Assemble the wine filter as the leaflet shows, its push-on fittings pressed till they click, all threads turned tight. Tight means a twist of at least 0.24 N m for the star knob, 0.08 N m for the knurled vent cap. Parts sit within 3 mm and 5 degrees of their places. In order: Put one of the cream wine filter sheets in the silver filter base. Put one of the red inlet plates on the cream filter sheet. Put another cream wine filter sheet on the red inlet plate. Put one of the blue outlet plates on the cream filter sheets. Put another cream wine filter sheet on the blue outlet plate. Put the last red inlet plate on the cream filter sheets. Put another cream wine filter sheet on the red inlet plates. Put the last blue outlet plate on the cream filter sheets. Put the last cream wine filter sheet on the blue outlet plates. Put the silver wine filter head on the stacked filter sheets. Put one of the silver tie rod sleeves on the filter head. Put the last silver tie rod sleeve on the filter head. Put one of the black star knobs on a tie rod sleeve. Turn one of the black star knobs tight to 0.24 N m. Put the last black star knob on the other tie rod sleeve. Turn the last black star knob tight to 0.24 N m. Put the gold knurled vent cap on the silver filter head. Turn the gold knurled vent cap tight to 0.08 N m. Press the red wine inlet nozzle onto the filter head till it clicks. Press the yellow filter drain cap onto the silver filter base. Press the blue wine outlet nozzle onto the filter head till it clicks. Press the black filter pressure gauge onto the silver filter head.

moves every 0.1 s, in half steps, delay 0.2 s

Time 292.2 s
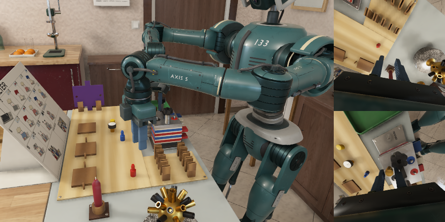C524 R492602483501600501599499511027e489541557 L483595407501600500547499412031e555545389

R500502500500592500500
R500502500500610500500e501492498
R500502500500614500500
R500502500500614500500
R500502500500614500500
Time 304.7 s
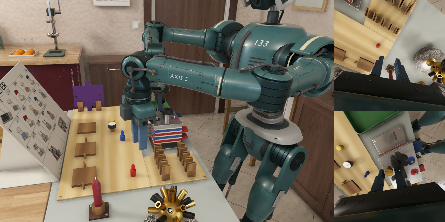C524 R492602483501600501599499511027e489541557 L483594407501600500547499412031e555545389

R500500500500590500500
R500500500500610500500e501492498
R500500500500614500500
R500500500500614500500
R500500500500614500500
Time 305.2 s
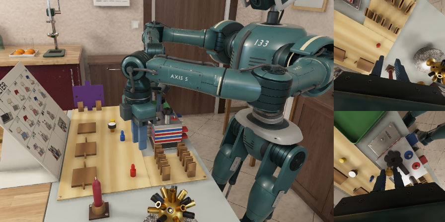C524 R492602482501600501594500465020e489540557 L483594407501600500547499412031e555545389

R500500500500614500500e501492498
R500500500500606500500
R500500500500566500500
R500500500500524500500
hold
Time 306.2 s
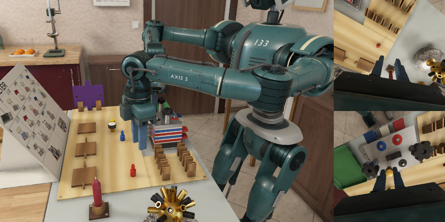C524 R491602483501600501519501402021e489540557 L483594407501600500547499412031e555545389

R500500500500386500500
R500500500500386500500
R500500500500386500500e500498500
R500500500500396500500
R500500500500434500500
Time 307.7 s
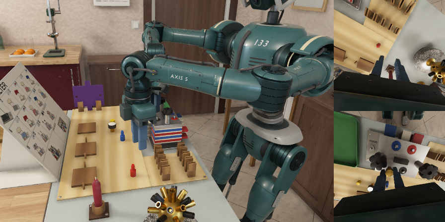C524 R492602483501600501553500415020e489541557 L483594407501600500547499412031e555545389

R500500500500516500510
R500500500500456500507
R500500500500408500500
R500500500500390500500e500500500
R500500500500388500500
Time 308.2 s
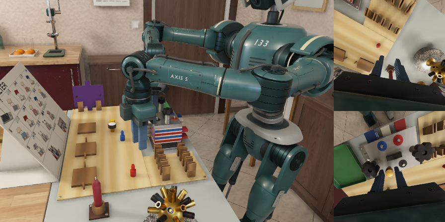C524 R492602483501600501529501404027e489541557 L483594407501600500547499412031e555545389

R500500500500386500500
R500500500500386500500e500500500
R500500500500388500500
R500500500500394500500
R500500500500434500500
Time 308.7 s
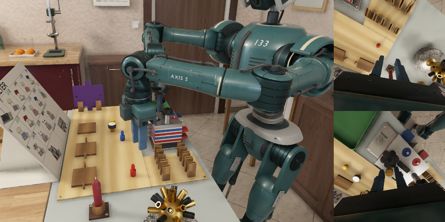C524 R491602483501600501595500470027e489541557 L483595407501600500547499412031e555545389

R500500500500484500473
R500500500500544500500
R500500500500592500500e501490498
R500500500500610500500
R500500500500614500500
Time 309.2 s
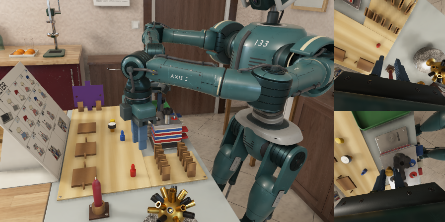C524 R492602483501600501600499506021e489542557 L483594407501600500547499412031e555545389

R500500500500614500500
R500500500500614500500e501492498
R500500500500614500500
R500500500500608500500
R500500500500568500500
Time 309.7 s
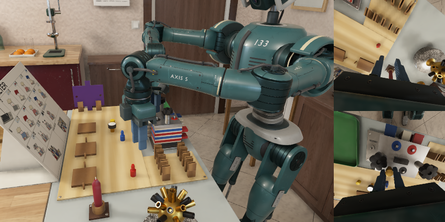C524 R492602483500600501554500416021e489540557 L483595407501600500547499412031e555545389

R500500500500526500500
hold
hold
R500500500500454500510
R500500500500404500507e500500500
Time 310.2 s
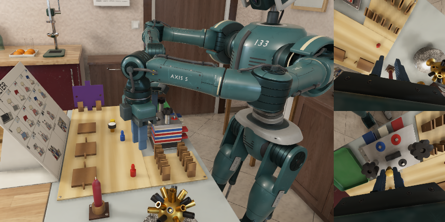C524 R492602483500600501505501400020e489540557 L483594407501600500547499412031e555545389

R500500500500388500500
R500500500500388500500
R500500500500386500500e500502500
R500500500500386500500
R500500500500386500500
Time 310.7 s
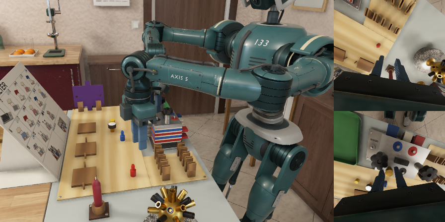C524 R492602483500600501574500433027e489541557 L483594407501600500547499412031e555545389

R500500500500396500500e500500500
R500500500500434500500
R500500500500484500473
R500500500500544500500
R500500500500592500500
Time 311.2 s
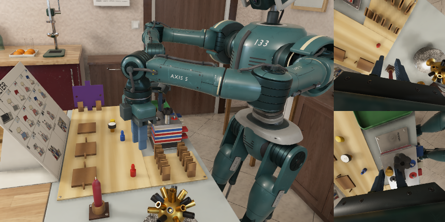C524 R492602483501600501598499520027e489541557 L483594407501600500547499412031e555545389

R500500500500610500500e501492498
R500500500500614500500
R500500500500616500500
R500500500500616500500
R500500500501616498500e500496500
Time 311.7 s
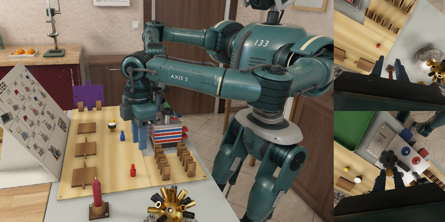C524 R492602483500600501584500446021e489540557 L483595407501600500547499412031e555545389

R500500500500608500500
R500500500500568500500
R500500500500526500500
hold
hold
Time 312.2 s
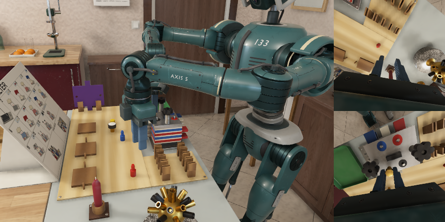C524 R492602483501600501505501400021e489540557 L483594407501600500547499412031e555545389

R500500500500452500510
R500500500500404500507e500500500
R500500500500388500500
R500500500500388500500
R500502500500386500500e500502500
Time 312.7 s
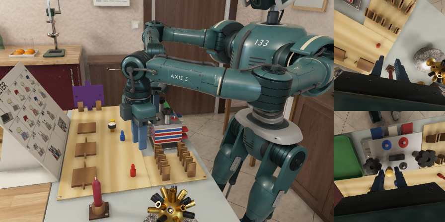C524 R492602483501600501539501408027e489540557 L483594407501600500547499412031e555545389

R500500500500386500500
R500500500500386500500
R500500500500396500500e500502500
R500500500500434500500
R500500500500484500473
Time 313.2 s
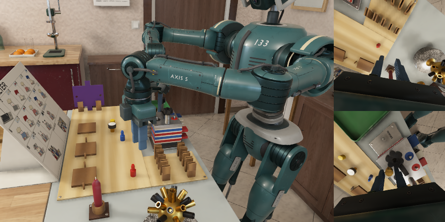C524 R492602482501600501600500492027e489541557 L483595407501600500547499412031e555545389

R500500500500544500500
R500500500500592500500
R500500500500610500500e500496500
R500500500500614500500
R500500500500614500500e501492498
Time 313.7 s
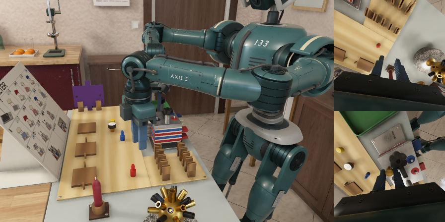C524 R492602482501600501599500486021e489542557 L483594407501600500547499412031e555545389

R500500500500616500500
R500500500500616500500
R500500500500608500500
R500500500500568500500e501492498
R500500500500526500500
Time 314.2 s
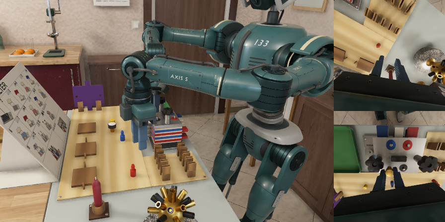C524 R492602483500600501534501406021e489540557 L483595407501600500547499412031e555545389

hold
hold
R500500500500502500510 L496512505
R500500500500502500507 L492528514
L485554528
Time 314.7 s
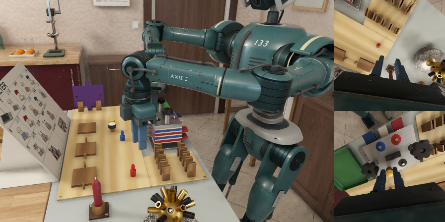C524 R492602483500600501505501400020e489539557 L483594407501600500547499412031e555545389

R500498500 L479574537
R500484500 L477576538
R500464500 L478570535
R499434502 L486556525
R497412503500498500500 L493540512
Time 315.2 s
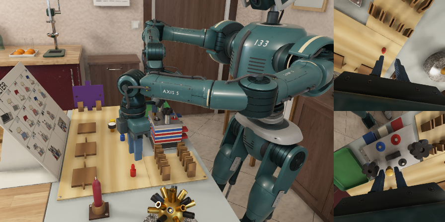C524 R492601483500600501504501400027e489539557 L479610415502600500547499412031e551553395

R486428508499496502500 L496522505
R471462515500496506506 L500510500
R448510525499494508500 L500504500
R427550534498492512500
R416574541498492512500e504530544
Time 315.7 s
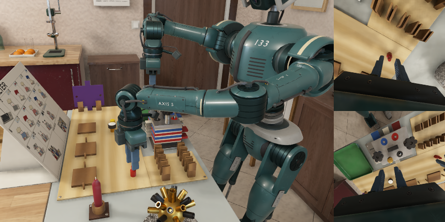C524 R487584485497600500507500400033e491533561 L477619418501600500547499412031e549558399

R410580545498492512500
R409580547497490514500
R410582545499490515500
R413576542499492515500
R422568537499492513500
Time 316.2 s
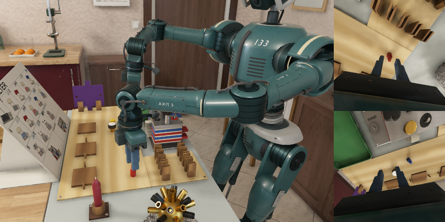C524 R463605498486599498515500401033e492543571 L477619418501600500547499412031e549558399

R443550527498492510500
R463534518499496508500
R481516510500498506500
hold
hold
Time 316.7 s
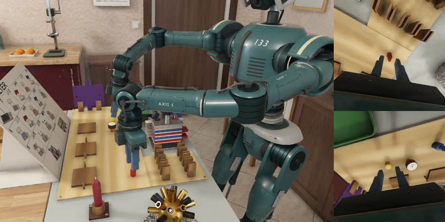C524 R447619506477597496521501402033e493549574 L477619418501600500547499412031e549558399

hold
L500508500
L500518500
L500526500
L500526500501500503500
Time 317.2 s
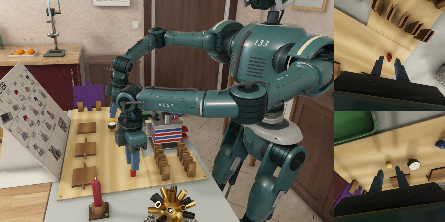C524 R447619506477597496522501402033e493549574 L477621418501600500547499412031e549558399

L500522500
L500518500
L500510500
L500504500
hold
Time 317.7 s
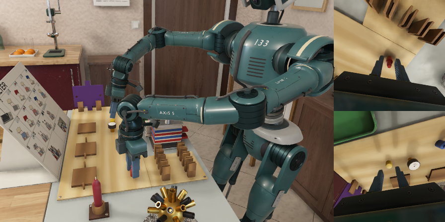C524 R447619506477597496522501402033e493549574 L477627418500600500547500412031e549561399

L500500500500500500469
hold
hold
hold
hold
hold
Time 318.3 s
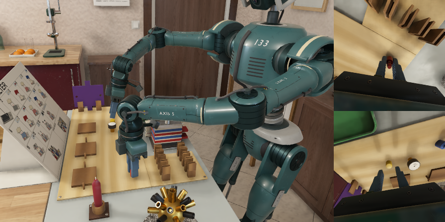C524 R447619506477597496522501402033e493549574 L477627418500600500547500412018e549562400

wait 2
L500482500
L502462501
R500500500 L504432501
L506412507e498450489
Re500494500 L514414525
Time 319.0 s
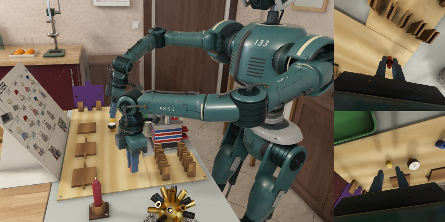C524 R447619506477597496522501402033e493549574 L477621418500600500547500412017e549560399

L526430544
L541442567
L552450588
L557452599499502497500
L559452604
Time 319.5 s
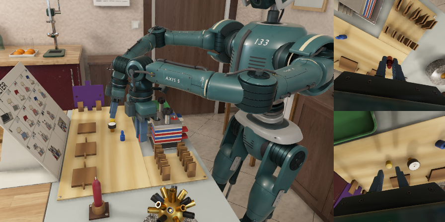C524 R447619506477597496522501402033e493548574 L485601430500600500547500412017e551549395

L560452606
L561452604
L560452602e478472536
L556460596e475474542
L544484577e479488537
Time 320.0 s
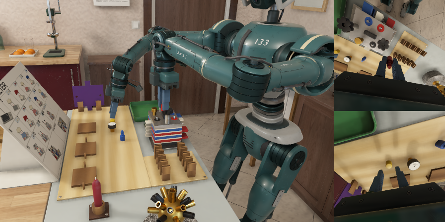C524 R447619506477597496522501402033e493548574 L501587459500600500546499411017e547544400

L531512554
L516546530
L507568511
L503570503
L500556500
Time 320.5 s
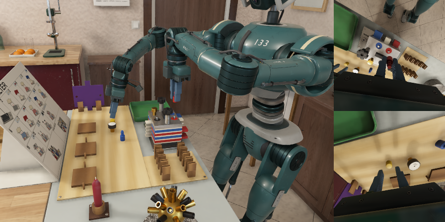C524 R447619506477597496522501402033e493548574 L510590474501600500546499411017e543543408

L498534499
L500516500
L500504500
hold
hold
